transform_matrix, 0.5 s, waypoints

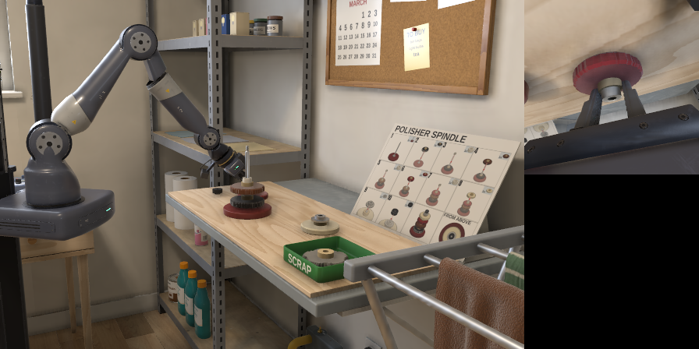R 551 330 886, 54 36 -76, -56 83 0, 33. Base. Camera 950 -1282 1277, -22 95 -21, 97 22 0
matrix: -0.627 -0.559 0.543 0.551 -0.424 0.829 0.364 0.330 -0.654 -0.002 -0.757 0.886; gripper: 0.033
base: 0.000 0.000 0.000

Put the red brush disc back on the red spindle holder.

matrix: -0.632 -0.552 0.545 0.551 -0.420 0.834 0.358 0.327 -0.652 -0.003 -0.758 0.913; gripper: 0.024
